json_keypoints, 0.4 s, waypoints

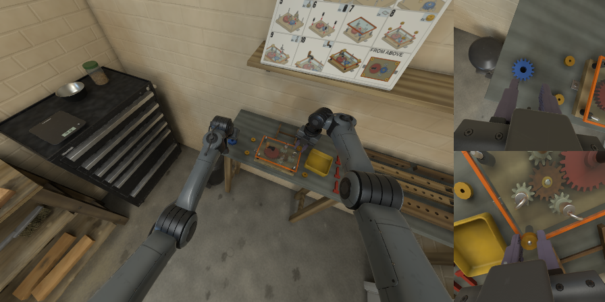R 683 -379 66, 1 0 -100, 67 75 0, 26. L 728 -27 100, 45 -22 -87, -29 -95 9, 35. Base. Head 0 56. Camera 231 0 707, 56 0 -83, 0 -100 0
{"right": {"points": [681.9, -378.6, 186.0, 667.5, -395.9, 66.0, 697.8, -361.9, 66.1]}, "left": {"points": [673.9, -0.7, 203.6, 719.8, -52.7, 101.9, 735.8, -0.7, 97.2]}, "base": [0.0, 0.0, 0.000], "head": [-0.002, 0.978]}

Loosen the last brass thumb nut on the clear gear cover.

{"right": {"points": [682.8, -379.6, 187.1, 679.3, -407.2, 67.1, 686.5, -352.1, 67.1]}, "left": {"points": [673.9, -0.9, 203.8, 719.9, -53.0, 102.2, 735.9, -0.9, 97.5]}, "base": [-0.1, 0.0, 0.000]}
